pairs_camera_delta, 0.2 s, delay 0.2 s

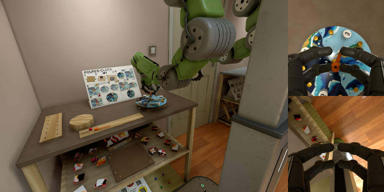R 401 -121 1032, 6 94 34, 100 -3 -8, 5, tips 18 -11 131, 18 10 131, -18 11 131, -18 -11 130. L 59 -25 886, 35 70 63, 76 18 -62, 12, tips 19 14 130, 18 -14 131, -18 -15 131, -18 15 131. Base. Camera 1211, -5 -94 -34

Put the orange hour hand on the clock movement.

R: position x=-1 y=+0 z=+0 grip=+1 thumb thumb_x=+0 thumb_y=+0 thumb_z=+0 index index_x=+0 index_y=+0 index_z=+0 middle middle_x=+0 middle_y=+0 middle_z=+0 ring ring_x=+0 ring_y=+0 ring_z=+0 | L: position x=+0 y=+2 z=+2 rotation rx=+0.4 ry=-0.1 rz=-0.2 grip=+1 thumb thumb_x=+0 thumb_y=+0 thumb_z=+0 index index_x=+0 index_y=+0 index_z=+0 middle middle_x=+0 middle_y=+4 middle_z=-2 ring ring_x=+0 ring_y=-3 ring_z=-1 | base forward=+0 left=+0 turn_left=+0.0
